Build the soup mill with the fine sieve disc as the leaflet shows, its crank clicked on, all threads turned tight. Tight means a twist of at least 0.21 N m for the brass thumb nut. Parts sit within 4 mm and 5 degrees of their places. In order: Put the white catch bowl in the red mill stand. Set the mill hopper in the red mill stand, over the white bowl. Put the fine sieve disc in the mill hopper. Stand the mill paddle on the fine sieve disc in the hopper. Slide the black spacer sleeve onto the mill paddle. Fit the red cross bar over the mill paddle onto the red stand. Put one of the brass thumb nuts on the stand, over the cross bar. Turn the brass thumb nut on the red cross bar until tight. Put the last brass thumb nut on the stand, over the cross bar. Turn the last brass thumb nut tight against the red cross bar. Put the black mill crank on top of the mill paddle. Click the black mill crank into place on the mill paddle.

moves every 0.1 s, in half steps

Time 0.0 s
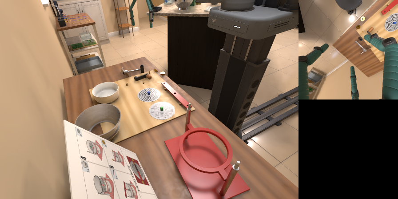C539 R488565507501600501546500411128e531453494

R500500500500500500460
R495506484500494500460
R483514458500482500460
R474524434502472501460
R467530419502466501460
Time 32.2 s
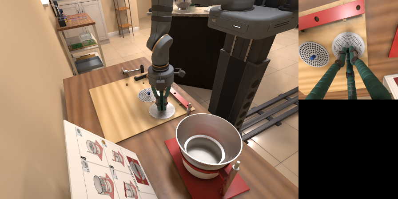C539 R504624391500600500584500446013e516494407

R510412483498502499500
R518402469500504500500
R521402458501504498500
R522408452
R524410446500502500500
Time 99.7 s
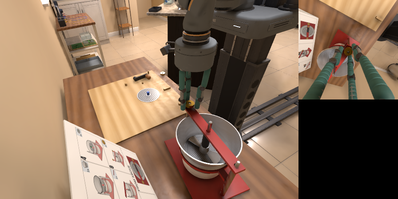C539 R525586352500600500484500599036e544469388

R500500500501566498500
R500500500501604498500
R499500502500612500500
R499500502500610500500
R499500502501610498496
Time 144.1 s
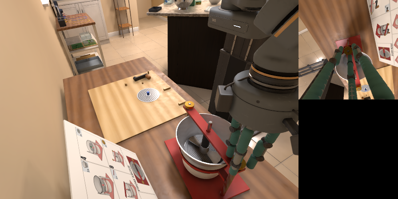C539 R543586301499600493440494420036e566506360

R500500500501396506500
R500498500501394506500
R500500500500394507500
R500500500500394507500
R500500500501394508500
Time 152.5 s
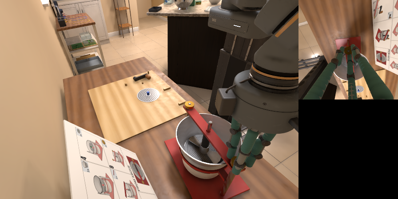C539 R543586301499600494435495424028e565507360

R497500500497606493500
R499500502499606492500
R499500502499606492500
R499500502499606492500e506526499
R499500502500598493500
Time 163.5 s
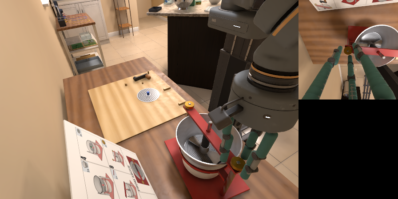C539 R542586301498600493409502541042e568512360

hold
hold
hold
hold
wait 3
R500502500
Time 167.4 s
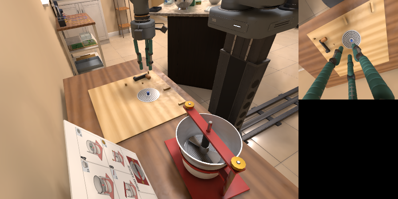C539 R488592431500600499576499435036e539488429

R460534585503432502500
R462538579503432502500
R465548576502434501500
R468556571502440501500e461548541
R479558546500454503500e477546528
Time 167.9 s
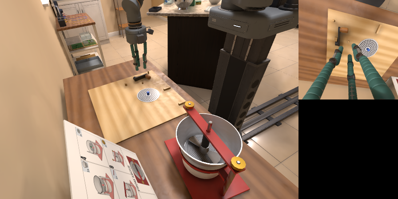C539 R478604453501600500600499492036e526498441

R492550521500468503500
R499528504502482501500
hold
hold
R500500500
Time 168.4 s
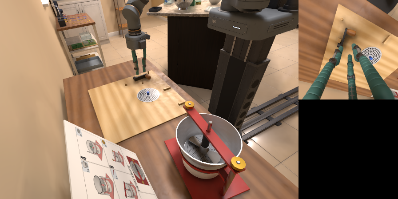C539 R477611455500600500600500508036e524503443

hold
hold
hold
R497522515500502500500
R493542527
R492550524499502502500
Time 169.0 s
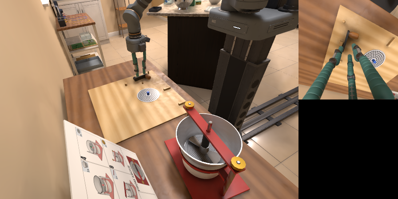C539 R476617459500600500600500506036e522507445

R496544512
R504528498
R509512487
R511506481
R512506484
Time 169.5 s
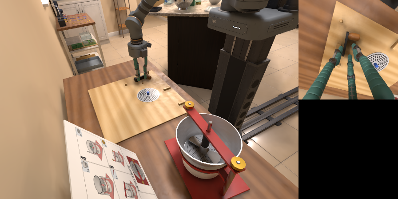C539 R477623457499600500600501506036e522511445

R507514490
R502520497
R501516498
R500506500
hold
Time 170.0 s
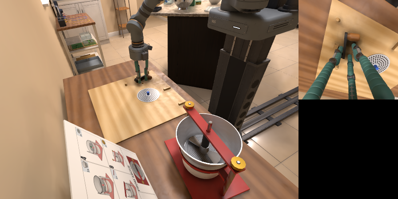C539 R478626456499600500600501506036e522513445

R500498500500500500464
hold
hold
hold
hold
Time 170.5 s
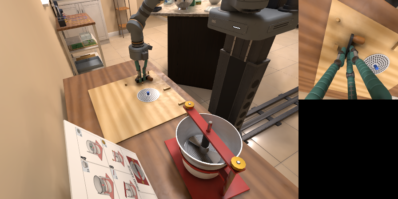C539 R478626456499600500600501506015e522513445

hold
hold
hold
hold
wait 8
R500500500501502498500
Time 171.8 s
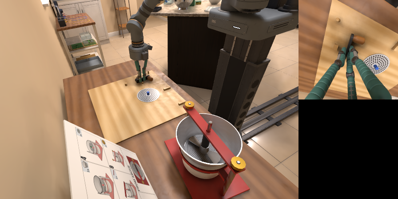C539 R478626456499600500600501506014e522513445

hold
R499500502500500500500
hold
Re445442512
hold
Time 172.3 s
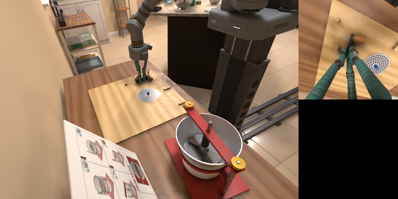C539 R478626456500600500600500505014e521513445

hold
hold
hold
hold
hold
hold
R502500501
hold
Re440442511
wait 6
Re440444511
Re440444511
Re440444511
Re369392538
R500498500
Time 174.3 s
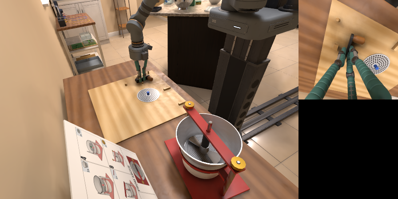C539 R478625455500600500600500506014e516508445

R501482508500502500500e370386554
R507454507497504500500e397394556
R508428496496508505500e417394570
R505428486493516513500e463408555
R511432478491524519500
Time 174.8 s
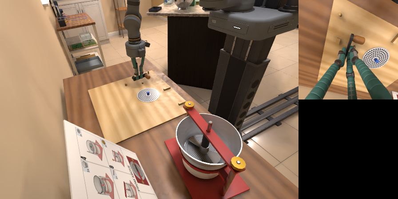C539 R473620453498600500600502504014e494490452

R517430456487532525500
R522426429485540531500
R526428403481546536500
R529434385479550536500
R531440372474550536500
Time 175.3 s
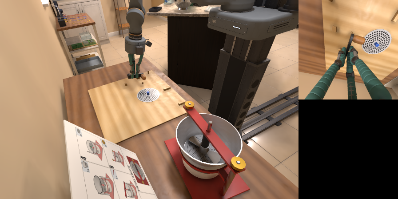C539 R470612442482598496597517484014e499482451

R532446367471548536500
R530454371469542532500
R527464388474534526500
R522472405479526519500
R523476410480522518500
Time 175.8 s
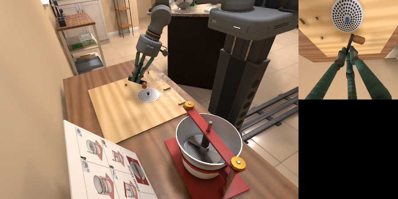C539 R476601413455588486579532447014e521480437

R530472411478522516500
R537470411478522516500
R542470412477520518500
R543470413477520518500
R544470416475520517500
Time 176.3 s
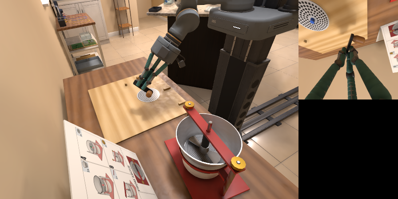C539 R486593389438576479560529426014e538481421

R544472419475520517500
R543472420474518516500
R543472420474518516500
R547470418474516516500
R551468416474514516500
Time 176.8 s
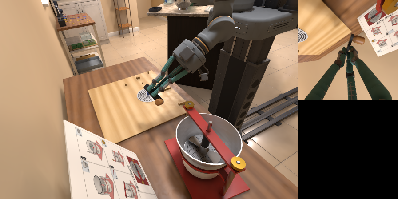C539 R498585366424560475542516411014e555486407

R554468416471514516500
R553470420469514515500
R554472426469512515500e556544467
R555472431469510515500
R556472437469510515500
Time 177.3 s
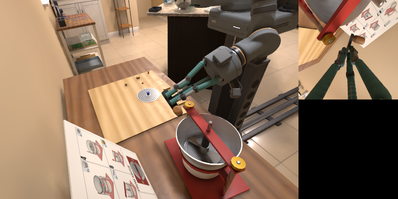C539 R513577345413541471529494405014e571496396

R556474440467508515500
R556478444467508515500
R556478450467506515500
R560478455468504514500
R563480457468504514500
